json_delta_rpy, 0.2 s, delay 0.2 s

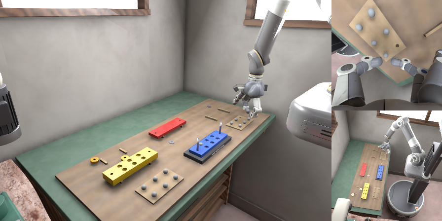R 460 -291 50, 0 0 -100, 79 -61 0, 20, tips 0 -23 158, 30 124 157, 0 20 160, -30 125 156. Base. Camera -1 708 516, 67 -62 -40, -68 -73 0

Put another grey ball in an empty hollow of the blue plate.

{"arm": {"position": {"x": -0.9, "y": -0.2, "z": -7.7}}}
